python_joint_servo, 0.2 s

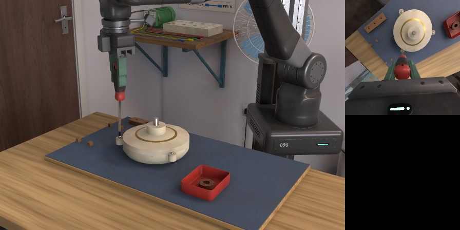R joints 57 49 39 0 92 7, 362 -585 216, -1 1 -100, 90 44 0, 31. Torso joints 430. Camera 1434 -517 529, -93 6 -36, 6 100 1
arm.servo_j([0.993, 0.861, 0.676, -0.003, 1.611, 0.124])
arm.gripper.move(0.031)
torso.move(0.430)

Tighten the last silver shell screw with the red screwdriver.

arm.servo_j([0.991, 0.863, 0.681, -0.007, 1.604, 0.632])
arm.gripper.move(0.022)
